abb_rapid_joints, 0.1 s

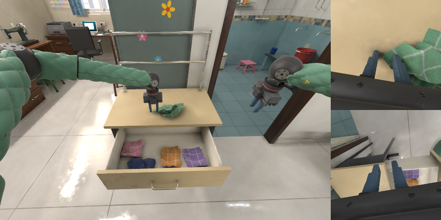R joints 95 77 -91 124 -96 84 -44, 645 -421 972, 20 1 -98, -98 -3 -20, 25. L joints 100 28 -116 94 98 -68 65, 815 73 817, 0 0 -100, 5 -100 0, 30. Torso joints 596. Base. Head 0 39. Camera 148 -4 1365, 77 0 -64, 0 -100 0
T_ROB_R: MoveAbsJ [94.7,77.0,-90.7,124.3,-95.7,84.3,-44.0], vmax, fine, tool0;
T_ROB_R: g_MoveTo 25.0;
T_ROB_L: MoveAbsJ [99.9,28.4,-116.3,94.1,97.6,-67.7,65.4], vmax, fine, tool0;
T_ROB_L: g_MoveTo 29.9;
Set_torso [595.7];
Set_base [0.0,0.0,0.0];
Set_head [0.1,39.0];

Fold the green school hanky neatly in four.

T_ROB_L: MoveAbsJ [99.7,28.3,-116.3,94.1,97.5,-67.6,65.4], vmax, fine, tool0;
